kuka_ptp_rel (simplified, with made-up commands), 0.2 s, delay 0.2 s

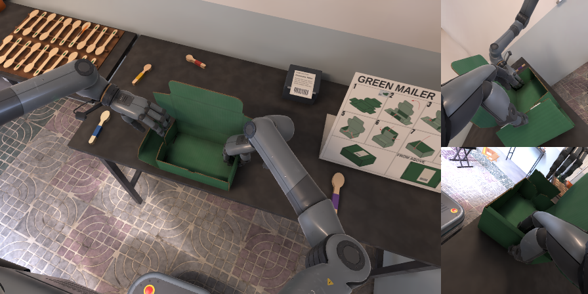R joints 56 46 -59 82 101 -67 -58, 601 -109 812, -5 -7 -100, -9 99 -7, 3, tips 16 37 122, 24 57 123, 6 57 124, -13 55 120. L joints 55 69 -58 90 145 -59 -82, 577 156 915, 1 -43 -90, 1 90 -43, 70, tips 17 -4 123, 28 -90 125, 6 -90 124, -16 -90 121. Torso joints 628. Base. Camera 209 -184 1659, 45 15 -88, 32 -95 0

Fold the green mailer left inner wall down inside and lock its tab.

R: GRIP(0.0)
L: PTP_REL {A1 -0.84, A2 -0.74, A3 0.89, A4 -1.40, A5 0.80, A6 -0.87, A7 -1.26}
L: GRIP(96.0)
L: SET_thumb({thumb_x -0.1, thumb_y 10.8, thumb_z -6.3})
L: SET_index({index_x 1.0, index_y -11.2, index_z -7.3})
L: SET_middle({middle_x 0.0, middle_y -10.9, middle_z -6.8})
L: SET_ring({ring_x 0.1, ring_y -7.1, ring_z -4.8})
